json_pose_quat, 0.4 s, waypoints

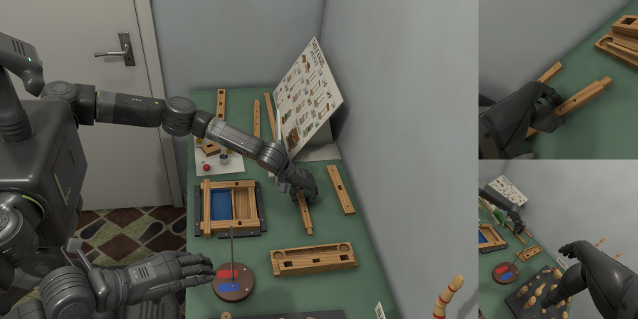R 371 -318 313, 38 18 -91, 83 38 42, 96, tips 15 -12 123, 21 106 124, 4 106 125, -13 107 122, -28 104 102. L 713 100 16, 1 0 -100, -100 -1 -1, 17, tips 15 -32 124, 24 -65 125, 6 -64 126, -10 -40 64, -21 -39 58. Base. Camera 461 -706 1021, 5 71 -71, 100 -7 0
{"right": {"position": [0.371, -0.318, 0.313], "rotation": [0.114, 0.527, 0.822, 0.182], "gripper": 0.096, "thumb": [0.015, -0.012, 0.123], "index": [0.021, 0.106, 0.124], "middle": [0.004, 0.106, 0.125], "ring": [-0.013, 0.107, 0.122], "little": [-0.028, 0.104, 0.102]}, "left": {"position": [0.713, 0.100, 0.016], "rotation": [0.004, -0.712, 0.702, -0.004], "gripper": 0.017, "thumb": [0.015, -0.032, 0.124], "index": [0.024, -0.065, 0.125], "middle": [0.006, -0.064, 0.126], "ring": [-0.010, -0.040, 0.064], "little": [-0.021, -0.039, 0.058]}, "base": [0.000, 0.000, 0.000]}

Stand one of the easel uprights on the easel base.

{"left": {"position": [0.713, 0.100, 0.036], "gripper": 0.002, "thumb": [0.018, -0.054, 0.116], "index": [0.023, -0.055, 0.122], "middle": [0.006, -0.053, 0.121], "ring": [-0.010, -0.040, 0.060], "little": [-0.021, -0.039, 0.054]}}
